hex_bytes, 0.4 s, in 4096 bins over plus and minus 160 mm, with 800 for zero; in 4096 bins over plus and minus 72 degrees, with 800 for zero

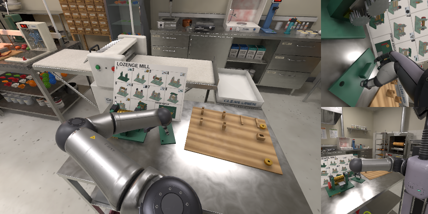R 30 563 506, 26 97 3, -11 0 99, 45, tips 13 0 104, 13 79 105, 5 37 63, -8 34 55. Base. Head -78 40. Camera 602, 0 64 76, 100 0 0

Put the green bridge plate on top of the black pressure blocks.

7F97F28348008008007B980181D7F98007DC807800800800800800800800800800800800
